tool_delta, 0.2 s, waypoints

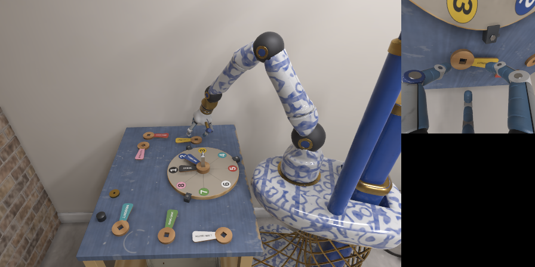R -38 719 1039, -32 92 24, -92 -36 17, 72, tips 0 -44 146, 38 22 147, -38 22 146. Base. Camera 784, -1 58 82, 100 2 0

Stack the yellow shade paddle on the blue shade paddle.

R500500501500500500499t500501500i500500500m500499500 B500500500
